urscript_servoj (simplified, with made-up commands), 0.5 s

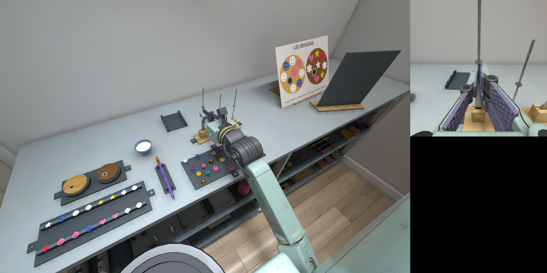R joints 118 50 -79 133 -121 41 4, 682 -272 131, 99 2 -15, 2 -100 0, 3. Torso joints 618. Base. Head -28 45. Camera 228 -38 524, 63 -33 -71, -46 -89 0
servoj([2.0510, 0.8792, -1.3838, 2.3227, -2.1044, 0.7205, 0.0695])
rq_move(250)
set_torso([0.618])
set_base([0.000, 0.000, 0.0000])
set_head([-0.4820, 0.7858])

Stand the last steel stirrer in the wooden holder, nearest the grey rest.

servoj([2.0535, 0.8689, -1.3980, 2.3176, -2.1131, 0.7191, 0.0611])
rq_move(255)
set_base([0.000, 0.000, -0.0002])
